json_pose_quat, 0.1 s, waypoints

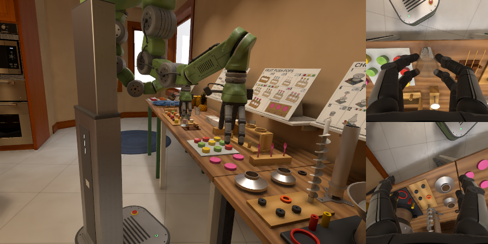R 68 -603 237, 0 0 -100, 71 70 0, 126, tips 18 -74 147, 18 74 147, -18 74 147, -18 -74 147. L 401 -40 146, 0 0 -100, 46 89 0, 30, tips 19 23 146, 18 -23 146, -18 -23 146, -18 23 146. Base. Camera -453 -953 415, 66 71 -24, 74 -67 5
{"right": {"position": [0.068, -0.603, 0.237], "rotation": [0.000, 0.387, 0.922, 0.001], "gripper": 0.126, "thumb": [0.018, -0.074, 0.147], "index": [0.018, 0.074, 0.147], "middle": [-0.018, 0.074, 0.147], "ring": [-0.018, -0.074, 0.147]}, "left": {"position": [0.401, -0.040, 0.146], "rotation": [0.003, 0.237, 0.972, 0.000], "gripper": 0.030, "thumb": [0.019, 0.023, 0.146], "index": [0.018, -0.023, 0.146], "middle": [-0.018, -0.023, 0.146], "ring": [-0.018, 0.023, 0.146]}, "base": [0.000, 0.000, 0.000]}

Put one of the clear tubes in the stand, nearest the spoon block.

{"right": {"position": [0.068, -0.602, 0.238], "rotation": [0.001, 0.383, 0.924, 0.000]}, "left": {"rotation": [-0.001, 0.240, 0.971, 0.001], "gripper": 0.016, "thumb": [0.018, 0.017, 0.144], "index": [0.018, -0.014, 0.143], "middle": [-0.018, -0.014, 0.143], "ring": [-0.018, 0.014, 0.143]}, "base": [0.000, 0.000, -0.001]}
